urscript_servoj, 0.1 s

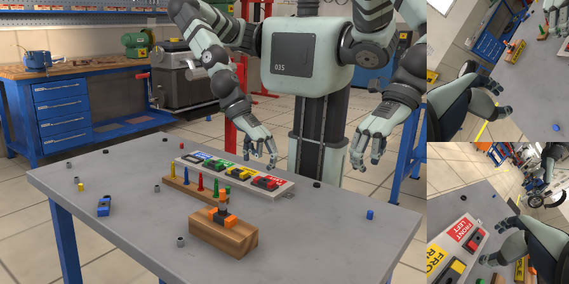R joints 112 7 53 99 14 -11 -76, 425 100 84, -2 1 -100, 7 100 1, 60, tips 12 3 104, 20 75 105, 6 75 105, -8 34 54. L joints 141 3 -50 124 -56 3 -41, 433 349 154, -1 0 -100, -97 26 1, 34, tips 13 -16 104, 20 -62 105, 5 -63 105, -9 -34 55. Torso joints 767. Base. Camera 1074 538 411, -70 -63 -34, -67 74 0
servoj([1.9580, 0.1145, 0.9164, 1.7276, 0.2434, -0.1954, -1.3199]) # right
rq_move(65) # right
set_thumb([0.012, 0.003, 0.104]) # right
set_index([0.020, 0.075, 0.105]) # right
set_middle([0.006, 0.075, 0.105]) # right
set_ring([-0.008, 0.034, 0.054]) # right
servoj([2.4559, 0.0496, -0.8776, 2.1581, -0.9744, 0.0602, -0.7132]) # left
rq_move(149) # left
set_thumb([0.013, -0.016, 0.104]) # left
set_index([0.020, -0.062, 0.105]) # left
set_middle([0.005, -0.063, 0.105]) # left
set_ring([-0.009, -0.034, 0.055]) # left
set_torso([0.767])
set_base([0.000, 0.000, 0.0000])

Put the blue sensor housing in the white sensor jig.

servoj([1.9677, 0.1637, 0.9221, 1.7504, 0.2699, -0.1234, -1.2119]) # right
rq_move(64) # right
set_ring([-0.008, 0.034, 0.055]) # right
servoj([2.4557, 0.0499, -0.8776, 2.1570, -0.9743, 0.0600, -0.7129]) # left
rq_move(148) # left
set_ring([-0.008, -0.033, 0.055]) # left
